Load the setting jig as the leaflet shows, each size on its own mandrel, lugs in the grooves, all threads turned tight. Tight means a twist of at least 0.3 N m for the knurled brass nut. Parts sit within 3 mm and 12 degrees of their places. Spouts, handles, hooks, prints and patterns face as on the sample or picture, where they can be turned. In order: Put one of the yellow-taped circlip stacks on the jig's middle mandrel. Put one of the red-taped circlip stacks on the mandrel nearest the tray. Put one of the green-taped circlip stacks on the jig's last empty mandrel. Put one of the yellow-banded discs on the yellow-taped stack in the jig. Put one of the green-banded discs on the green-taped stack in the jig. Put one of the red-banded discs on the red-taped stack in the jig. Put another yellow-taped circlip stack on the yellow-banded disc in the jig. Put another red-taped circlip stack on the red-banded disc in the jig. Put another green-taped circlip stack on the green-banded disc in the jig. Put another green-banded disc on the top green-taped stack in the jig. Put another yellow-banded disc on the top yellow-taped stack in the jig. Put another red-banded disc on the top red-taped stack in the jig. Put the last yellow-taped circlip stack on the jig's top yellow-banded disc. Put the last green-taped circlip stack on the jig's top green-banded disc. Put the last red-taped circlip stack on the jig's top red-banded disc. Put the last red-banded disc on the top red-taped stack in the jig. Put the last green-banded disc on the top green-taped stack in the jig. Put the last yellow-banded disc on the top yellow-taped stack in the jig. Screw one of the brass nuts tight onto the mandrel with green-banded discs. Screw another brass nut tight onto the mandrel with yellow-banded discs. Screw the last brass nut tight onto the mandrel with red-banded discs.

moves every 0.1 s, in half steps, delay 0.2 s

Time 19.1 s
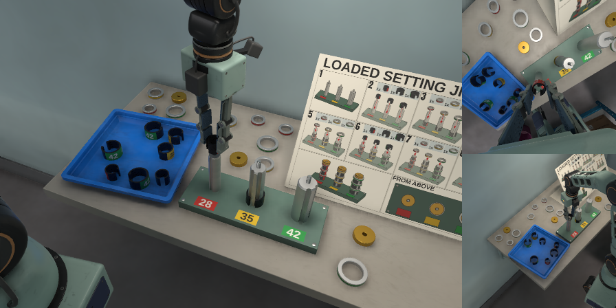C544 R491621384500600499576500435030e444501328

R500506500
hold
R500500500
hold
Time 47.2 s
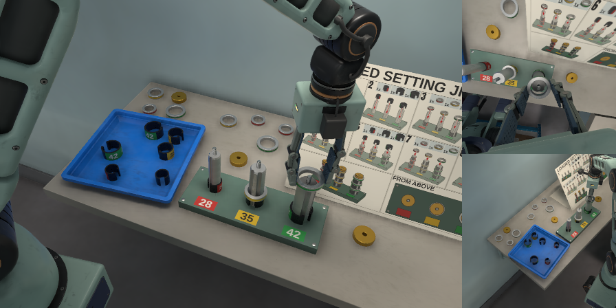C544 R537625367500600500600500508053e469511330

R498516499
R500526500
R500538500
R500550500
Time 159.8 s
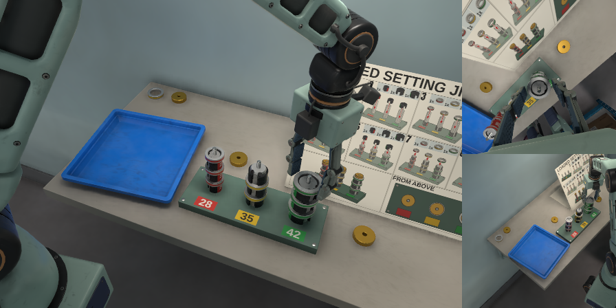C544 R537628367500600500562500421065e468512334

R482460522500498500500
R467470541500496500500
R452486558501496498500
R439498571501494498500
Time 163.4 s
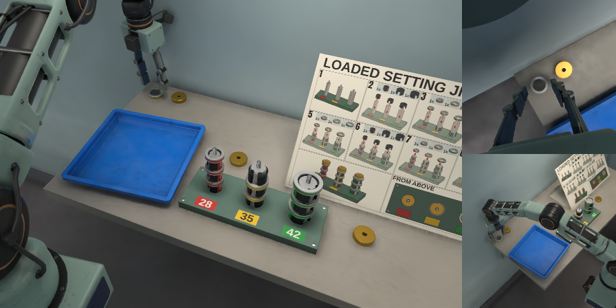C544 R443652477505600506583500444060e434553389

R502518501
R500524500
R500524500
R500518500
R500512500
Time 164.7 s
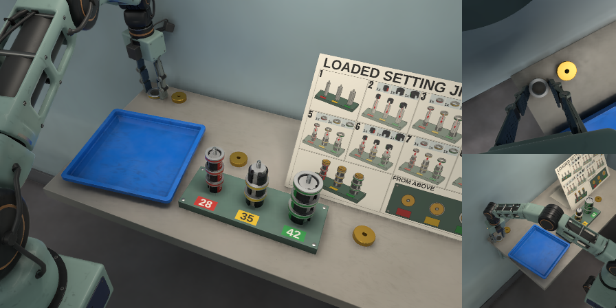C544 R443658477505600506583500444047e435556390

R500500500500500500490
R500500500500500500490
hold
hold
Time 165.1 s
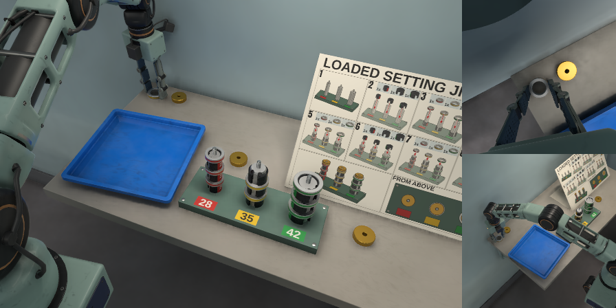C544 R443658477505600506583500444046e435556390

hold
R500488500
R503474495
R513450482
R525430466
R533420452
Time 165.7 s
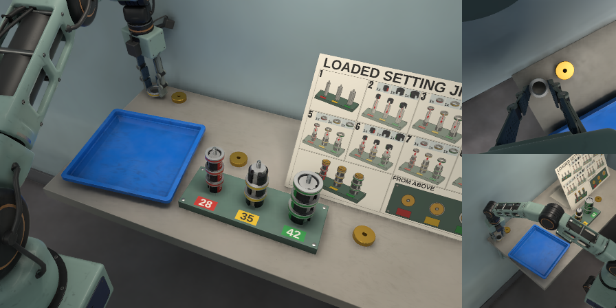C544 R444655477505600506583500444046e435554390

R536420442
R542424437
R544424433
R547430432
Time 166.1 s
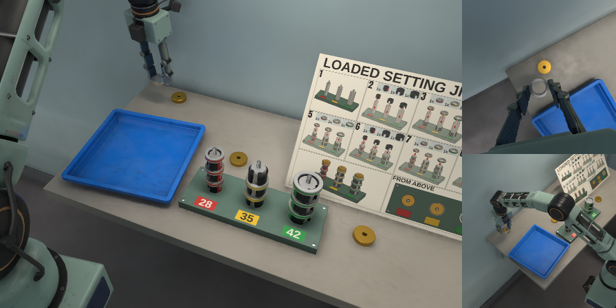C544 R451637466505600507583500444046e438537381

R548436431
R552450424
R556464417
R559482416
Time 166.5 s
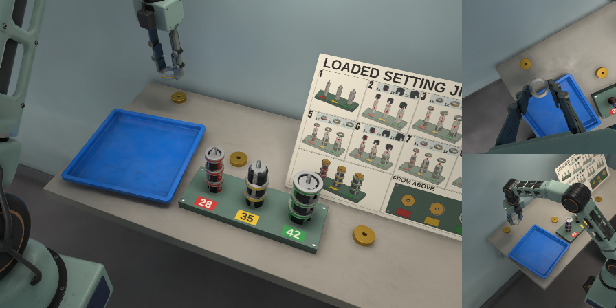C544 R462622451505600507583500445046e441522367

R558494413
R559500412
R559500412
R560500414
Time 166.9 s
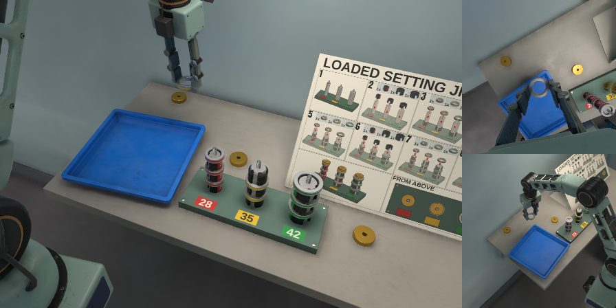C544 R474619432505600507583500445046e444512353

R560500414
R559498412
R558498413
R559500412
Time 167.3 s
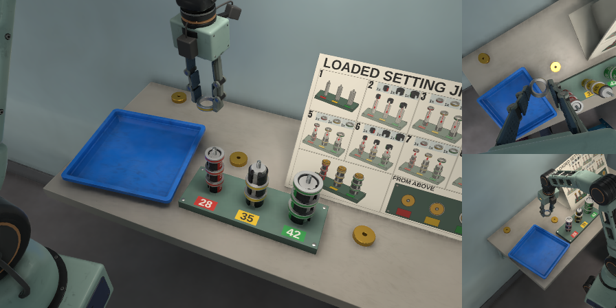C544 R486619416505600507583500445046e446506342

R560500414
R560500414
R557498415
R551500421
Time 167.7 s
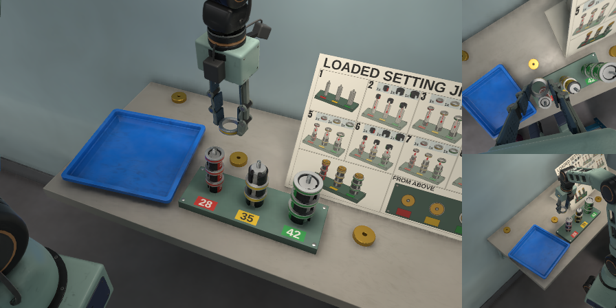C544 R499619397504600507583500445046e447503333

R548500431
R533502452
R520506470
R508516486
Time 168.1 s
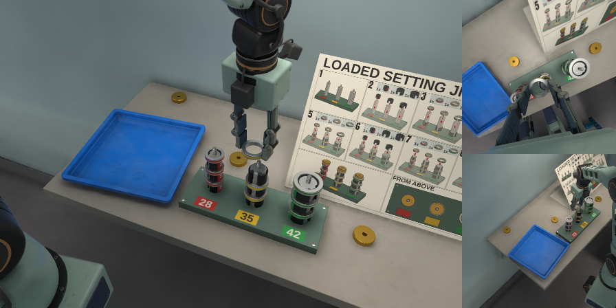C544 R512619378504600507583500445046e449502327

R502524497
R502520501
R502514501
R500508500
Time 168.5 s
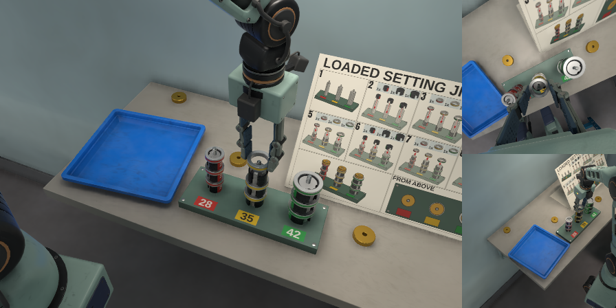C544 R513623375504600507583500445046e451503327

R498504499
R498502499
hold
hold
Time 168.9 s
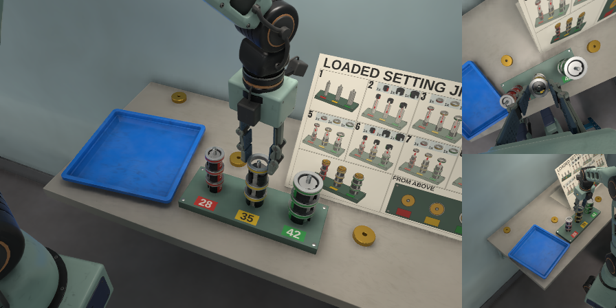C544 R513624375504600507583500445046e452503328

hold
R499502502
R499506502
R500508500
R500508500
R500508500
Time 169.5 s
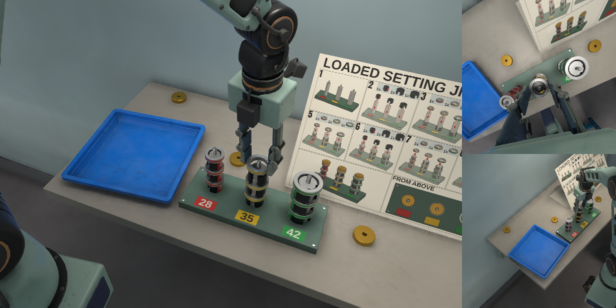C544 R513626376504600507583500445046e452503328

R500506500
R500506500
R500504500500500500511
R500502500
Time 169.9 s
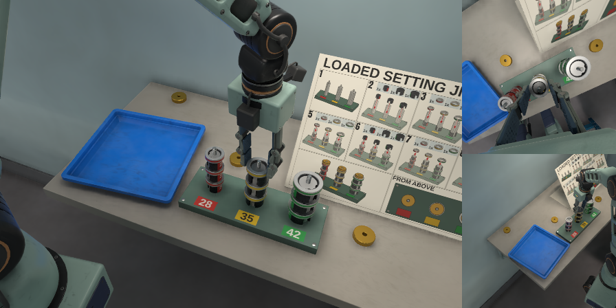C544 R513627376504600507583500445046e453504329

hold
hold
hold
hold
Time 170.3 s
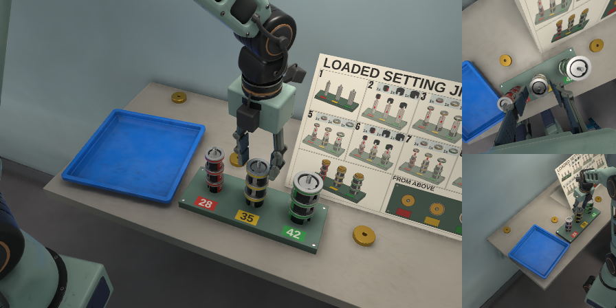C544 R513628375504600507583500445057e453504329

R500490500
R499478502
R496466511498492499500
R495460525497480501500
R490476545496464502500
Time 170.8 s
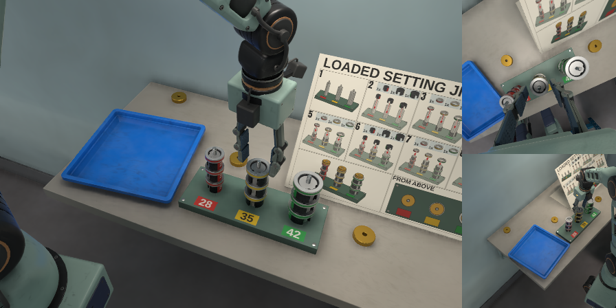C544 R513624376505600507584500445057e452503328

R484498563496452502500
R480522577495442501500
R482538582495438501500
R481554579495438501500
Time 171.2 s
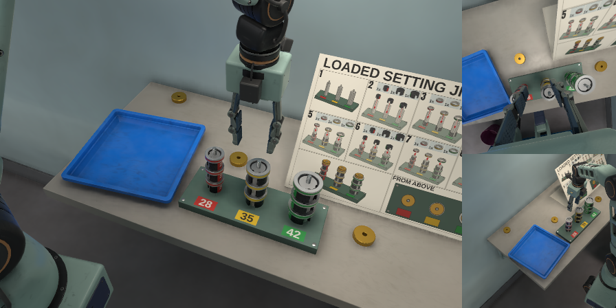C544 R510621387502600505596500472057e453504331

R482564573496444500500e542542550
R486572564497452498500
R489576554498458499500
R492568537499472497500
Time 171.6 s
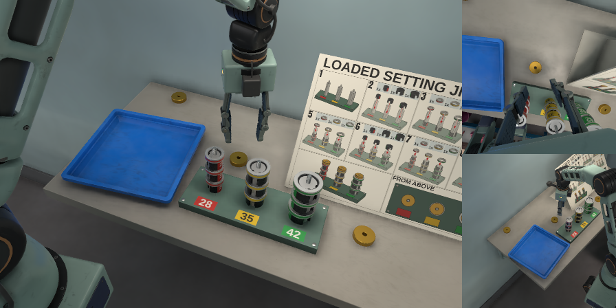C544 R506633404499600501599500516057e461512342

R495558520501484498500
R498542508
R502526501
R501514498
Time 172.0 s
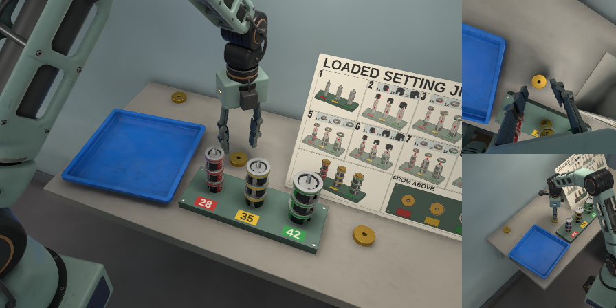C544 R504648410500600499594500535057e467521352

R501510498
hold
hold
hold
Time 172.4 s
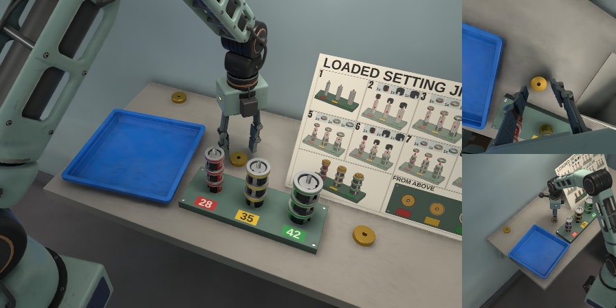C544 R505651410500600500594500535057e469523353

hold
R500510500
R500520500
R500526500
R500526500
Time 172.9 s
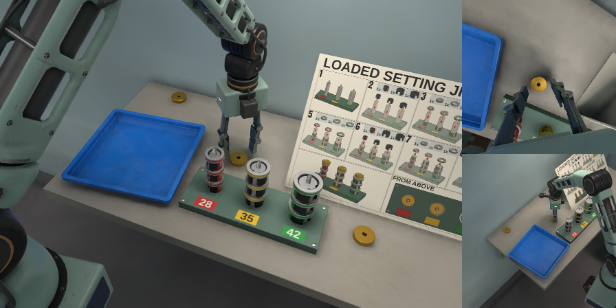C544 R505652410500600500594500534057e469524353

R500520500
R499512502
hold
hold
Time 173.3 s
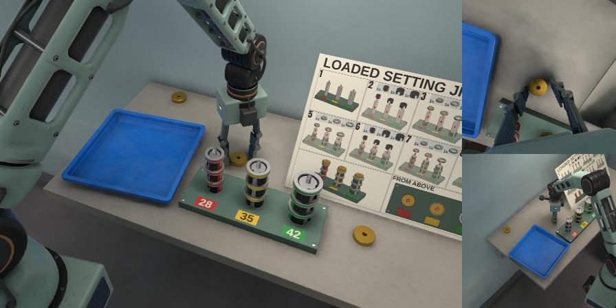C544 R505657410500600500594500534057e471526355

R500500500500500500460
R500500500500500500460
R500500500500500500460
R500500500500500500460
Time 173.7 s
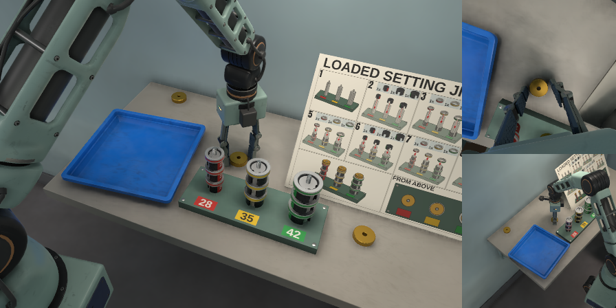C544 R505657410500600500594500534052e471526356

R500500500500500500490
R500500500500500500490
R500500500500500500490
hold
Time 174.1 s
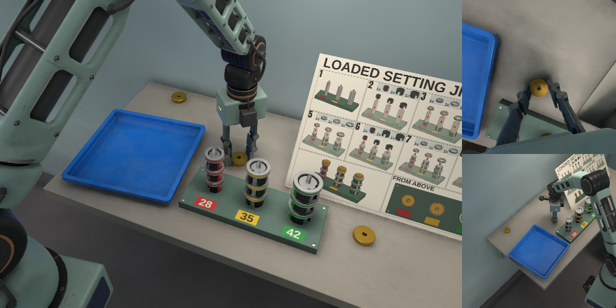C544 R505657410500600500594500534042e471526356

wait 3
R501488498500498500500
R503472495500494500500
R509444484500482500500
R518422473500470500500
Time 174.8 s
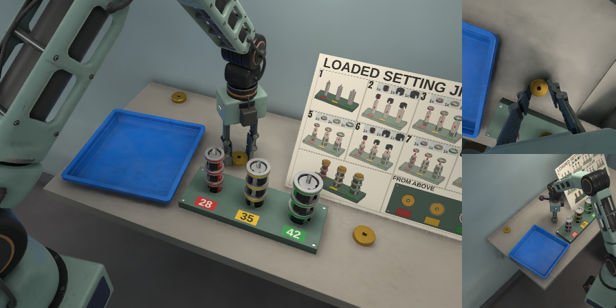C544 R505656410500600500593500536042e471526355

R528412461500456500500
R536410451498442499500
R539412446497438501500
R540412444497434501500
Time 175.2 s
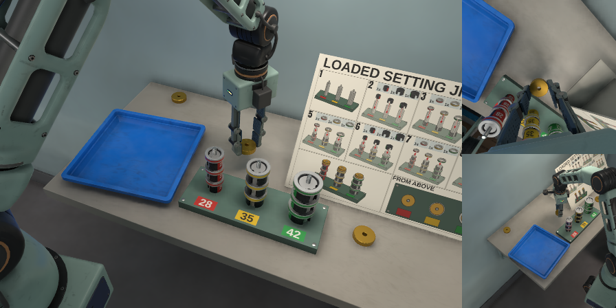C544 R510639404500600501580499559042e469518345

R542422441497430501500
R546436439498428499500
R548458438500424500500
R548480435499422502500
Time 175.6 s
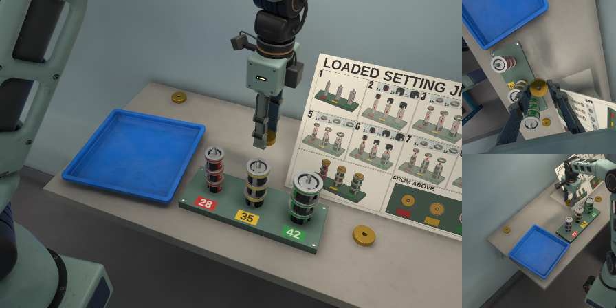C544 R517623393500600500547500588042e468512332

R548494435497422501500
R546500439498424499500
R543500442498430499500
R539500446500438500500
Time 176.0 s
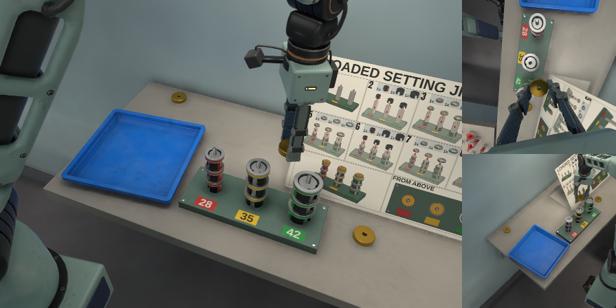C544 R529617377500600500485500599042e471510322

R527500462500454500500
R516500477498472499500e516506477
R508506491498486499500e516508481
R502512497e513508489
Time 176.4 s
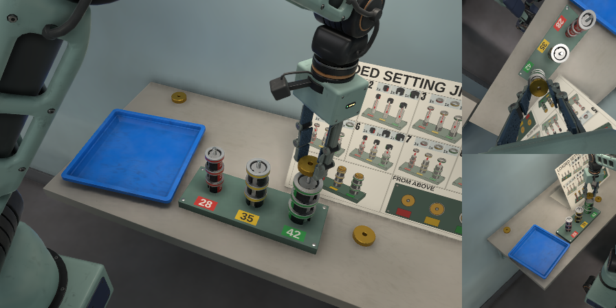C544 R536617368500600500447500585042e474511316

R499512502
R499506502
R500502500
hold
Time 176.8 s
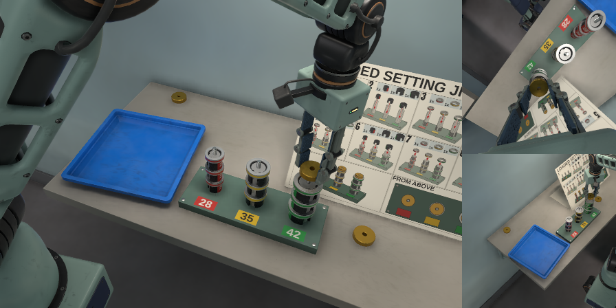C544 R537620367500600500444500583042e477513313

R500500500
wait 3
R498504499
R498508499e509504493
R500508500e512506488
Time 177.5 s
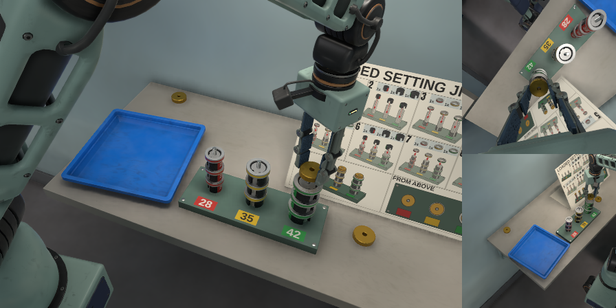C544 R537620367500600500444500583042e477513313

R500506500e510506492
R499506497
R500506500
R500508500
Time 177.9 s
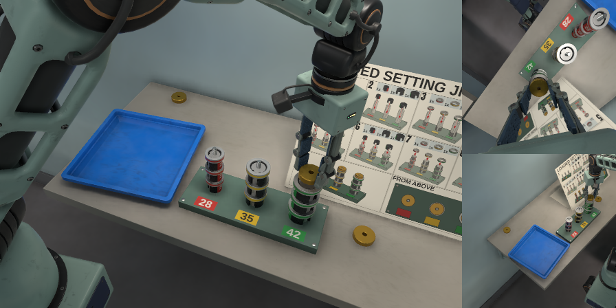C544 R537622367500600500444500583042e479514311

R500506500
R500504500
R501504498
hold
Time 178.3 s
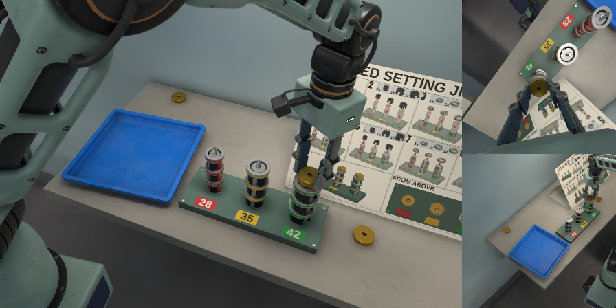C544 R537624367500600500444500583042e479515311

hold
R501502498500550500500
R501502498500600500500
R501502498501618498500
R501502498501620498500
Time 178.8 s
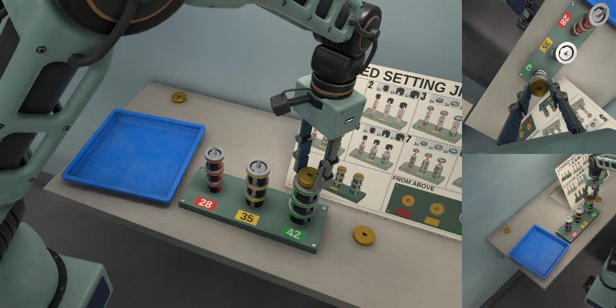C544 R537624367500600500447500585042e479514312

R499502497501620498500
R499502497503618499500
R498502499503620499500
R498502499501620498500
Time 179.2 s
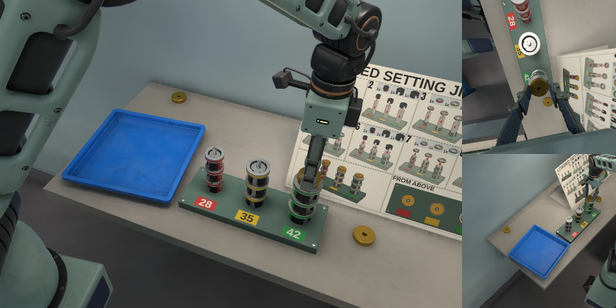C544 R537624367500600499542501591042e475512318

R498502499501620498500
R498502499501618498500
R498502499501618498500
R500502500501618498500
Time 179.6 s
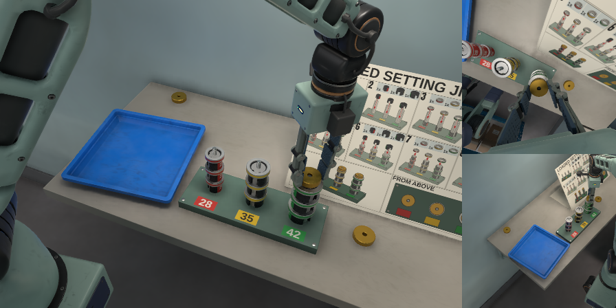C544 R537624367499600500597501524042e472512324

R499502502501620498500
R499502502501620498500
R499502502501620498500
R499502502501618498500
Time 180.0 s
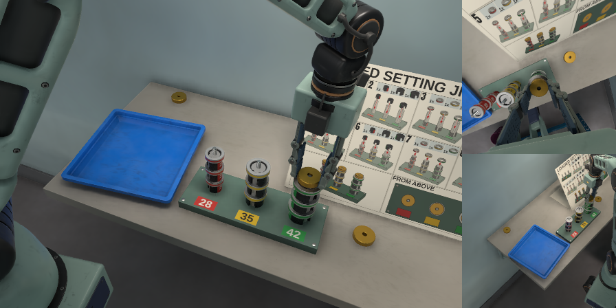C544 R536624367499600500579501439042e469511329

R502502501501620498500e492502518
R502502501502620501500
R502502501503618499500
R502502501503618499500
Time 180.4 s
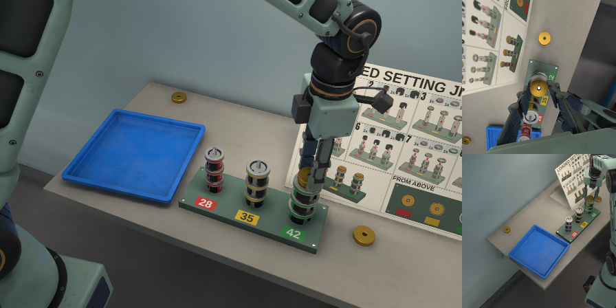C544 R536624367500600500513500401042e467511333

R502502501503618499500
R502502501503618499500
R502502501503620499500
R503502499501620498500
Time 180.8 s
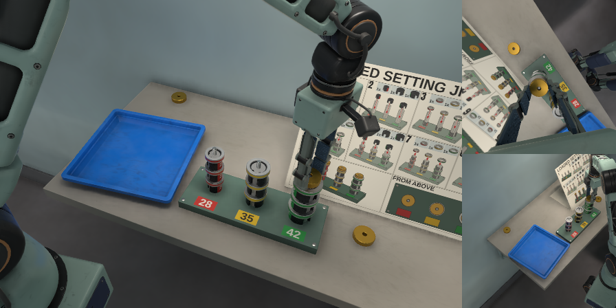C544 R536624367499600499430499428042e464512339

R503502499501618498500
R503502499501618498500
R503502499501620498500
R501504498501612498510
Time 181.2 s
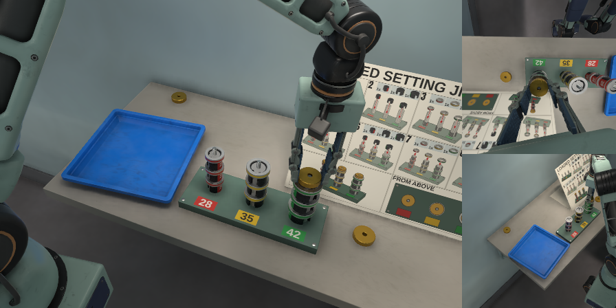C544 R537624367499600500402499520042e462513344

R501502498501570498500
hold
hold
R500500500500492500500
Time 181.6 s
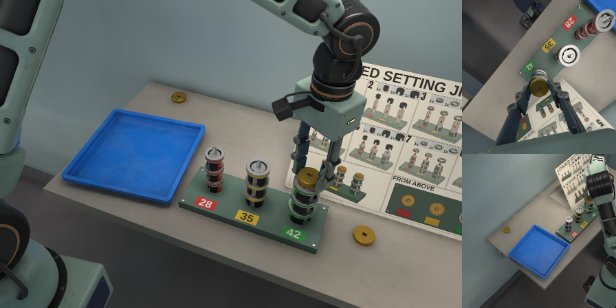C544 R537625366500600500440500580046e459515350

R499498502500450500500
R499496502500404500500
R500496500498384499500
R502498501498382499500e515490467
